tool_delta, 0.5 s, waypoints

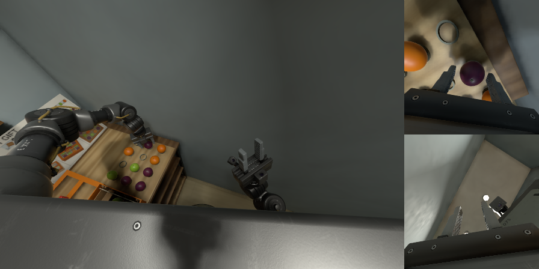R 122 301 158, -29 -94 19, -84 15 -51, 40. L -343 736 421, 0 100 0, 89 0 45, 64. Base. Camera 782, 0 83 56, 100 0 0

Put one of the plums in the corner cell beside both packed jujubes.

R500500500 L500500500499500501481 B500500499
